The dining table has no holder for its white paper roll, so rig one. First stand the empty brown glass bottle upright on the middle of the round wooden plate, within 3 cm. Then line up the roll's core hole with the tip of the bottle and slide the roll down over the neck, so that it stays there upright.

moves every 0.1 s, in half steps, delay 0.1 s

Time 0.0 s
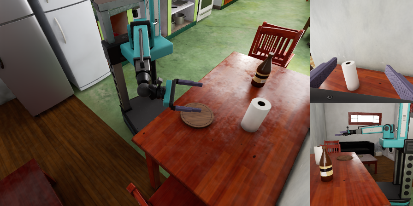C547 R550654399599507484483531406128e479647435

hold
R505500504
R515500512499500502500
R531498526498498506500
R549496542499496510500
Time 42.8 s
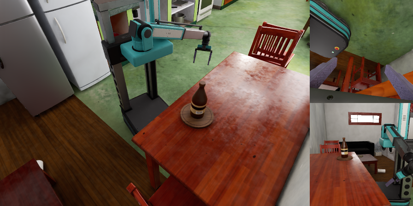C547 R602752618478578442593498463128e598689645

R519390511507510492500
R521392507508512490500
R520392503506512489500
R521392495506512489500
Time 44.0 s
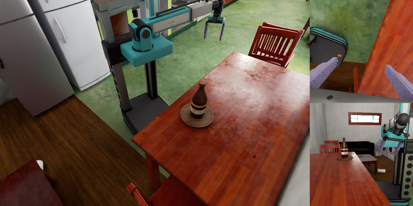C547 R616686606488592463577486437128e602623621

R521442410510516484500
R518450405510516484500
R517456400510516484500
R518462398510516484500
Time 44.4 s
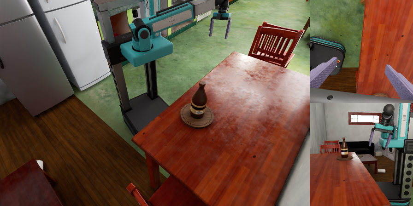C547 R620673587494596472567483427128e601610599

R519464396510516484500
R517466396510516484500
R515466395510516484500
R511468394510516484500
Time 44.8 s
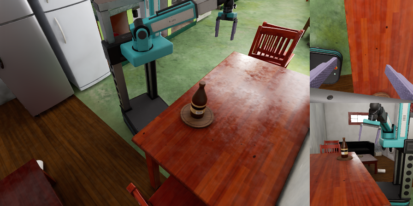C547 R624665565502598481555483418128e599602575

R507468394510518484500
R500470394510518484500
R494472394510516484500
R488474394510516484500
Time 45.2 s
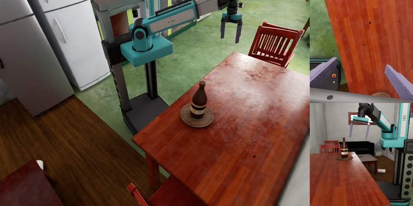C547 R626659545510599487544484412128e594596552

R483476395509516486500
R477476395509514486500
R471478395509514486500
R464482397507514486500
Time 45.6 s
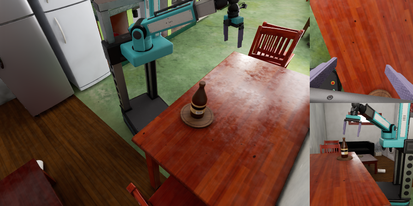C547 R622652520521598494530488405128e585593529

R456484400506514487500
R449486402508514488500
R444488405508514488500
R438492409506512489500
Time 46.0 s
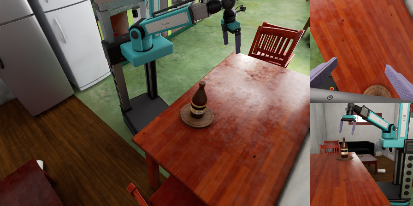C547 R613649498531595498519492402128e571591509

R435494412505512491500
R430496415505510491500
R428500416505510491500
R425504417504510493500
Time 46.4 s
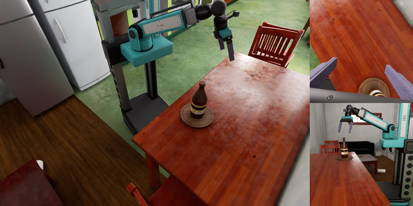C547 R599647479538592500510496401128e554592492

R427508418504508493500
R426516420504506495500
R426524420503504497500
R427534422
